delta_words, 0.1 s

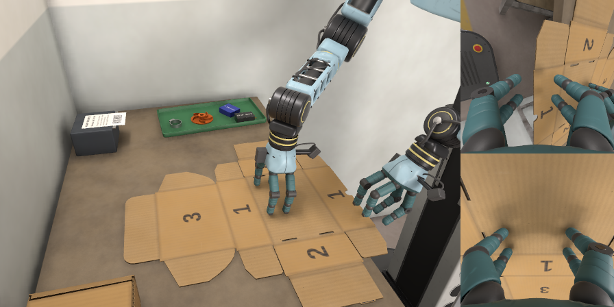R 91 536 641, -12 99 -3, 22 0 -98, 87, tips 19 -52 131, 19 51 131, -19 51 131, -19 -51 131. L 305 531 579, -51 85 -12, -83 -53 -19, 48, tips 19 33 131, 19 -32 131, -19 -32 131, -19 32 131. Base. Camera 554, 0 55 83, 100 1 0

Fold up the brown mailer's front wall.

R down 5 away 1 tipaway 0 open 1t499501500i500502501m500500500r500500500 L down 5 tipaway 0 open 1t500500500i500500500m500500500r500501500 B500500500
